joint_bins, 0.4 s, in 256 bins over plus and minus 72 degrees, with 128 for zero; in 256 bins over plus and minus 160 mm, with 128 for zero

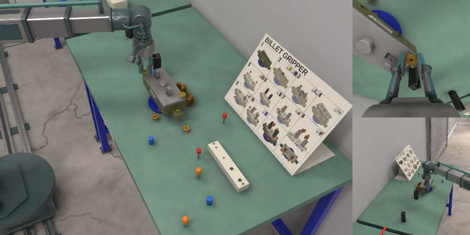R joints 24 91 114 115 0 -91 115, 679 -279 115, 0 0 -100, -66 75 0, 23. Torso joints 678. Base. Camera 273 -1321 1027, 32 61 -73, 89 -46 0

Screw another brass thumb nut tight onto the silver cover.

128 128 128 128 128 128 196 37 128 128 128 128
